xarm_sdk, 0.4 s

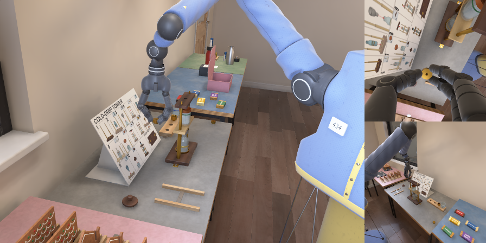R 586 -525 264, 0 0 -100, -90 43 0, 15, tips 0 -18 175, 15 18 177, -15 20 177. Base. Camera 1035 493 744, -45 -80 -40, -88 47 6
arm.set_servo_cartesian([585.9, -524.8, 263.5, -179.8, 0.1, -115.5])
arm.set_gripper_position(83)
arm.move_thumb(0.0, -18.4, 175.4)
arm.move_index(15.2, 18.2, 177.2)
arm.move_middle(-15.2, 19.7, 177.1)
base.move(0.0, 0.0, 0.0)

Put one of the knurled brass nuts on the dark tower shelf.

arm.set_servo_cartesian([537.6, -538.4, 299.4, -180.1, 0.3, -76.9])
arm.set_gripper_position(2)
arm.move_thumb(0.0, -8.1, 171.5)
arm.move_index(15.2, 9.8, 174.4)
arm.move_middle(-15.2, 11.9, 174.9)
